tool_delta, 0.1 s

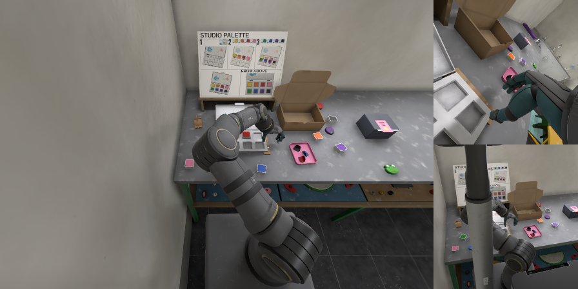R 250 658 507, 0 100 0, 99 0 10, 52, tips 13 7 105, 18 71 105, 3 71 105. Base. Head -1 54. Camera 732, 0 81 59, 100 0 0

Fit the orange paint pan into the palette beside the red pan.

R500499500500500500501t500500500i500500500m500500500 B501498500
